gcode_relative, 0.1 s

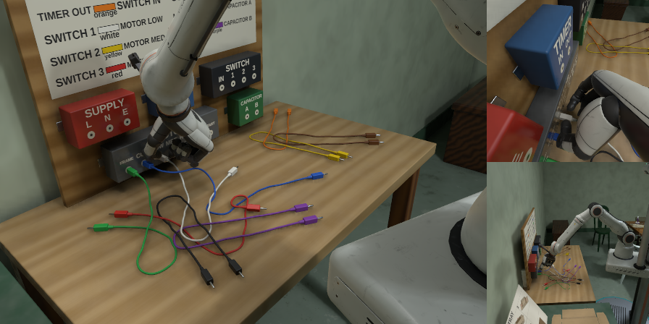R 743 231 54, 40 41 -82, 32 -90 -30, 11, tips 24 44 154, 25 89 157, 9 63 98, -14 60 87, -31 56 78. Base. Camera -104 423 497, 79 -37 -48, -44 -90 -4

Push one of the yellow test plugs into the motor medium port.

G91 G1 X-4.6 Y-2.8 Z5.9 A0.0 B0.0 C0.0 S10.1
M100 (middle) -0.5 0.8 -2.7
M100 (little) 0.4 -0.1 1.5
M100 (base) -0.3 -0.2 0.0
